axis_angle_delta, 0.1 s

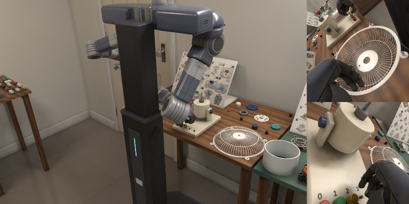R 163 -29 42, 5 -4 -100, 77 -63 6, 16, tips 17 25 106, 17 68 108, 7 43 74, -10 39 64, -22 40 58. L 245 433 92, 0 0 -100, 1 100 0, 26, tips 15 -26 125, 24 -67 125, 6 -67 125, -9 -40 66, -21 -39 60. Base. Camera -843 -822 811, 63 64 -44, 69 -72 -6

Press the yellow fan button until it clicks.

right position: 1.1 -0.7 0.2; rotation: -0.72 0.55 -0.42 0.1; gripper: 1.6; thumb: 0.0 0.0 0.1; index: 0.0 0.0 0.0; middle: 0.0 0.0 -0.1; ring: 0.0 0.1 0.1; little: 0.0 0.0 0.1
left position: 0.0 0.0 0.0; gripper: 2.6; thumb: 0.0 0.0 0.0; index: 0.0 0.1 0.0; middle: 0.0 0.0 0.0; ring: 0.0 0.0 0.0; little: 0.0 0.0 0.0
base: 0.0 0.0 0.0
